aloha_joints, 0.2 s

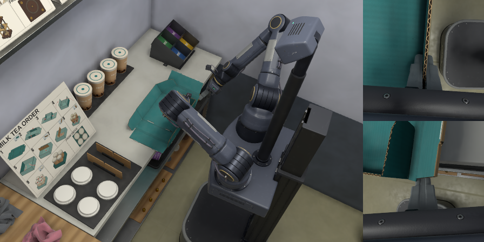R joints 75 37 42 132 22 3 -74, 373 -271 42, 47 42 -78, 17 -91 -38, 0. L joints -14 59 21 105 -49 29 -23, 389 -81 22, -1 -28 -96, -100 6 -1, 2. Torso joints 523. Base. Camera 6 1114 1564, 20 -60 -77, -91 -41 9
[-0.240, 1.033, 0.368, 1.832, -0.852, 0.498, -0.395, 0.02, 1.311, 0.640, 0.727, 2.295, 0.385, 0.051, -1.289, 0.00, 0.523, 0.000, 0.000, 0.000]

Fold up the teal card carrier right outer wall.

[-0.251, 1.041, 0.365, 1.822, -0.852, 0.523, -0.397, 0.00, 1.212, 0.567, 0.704, 2.320, 0.437, 0.047, -1.222, 0.00, 0.523, 0.000, 0.000, 0.000]
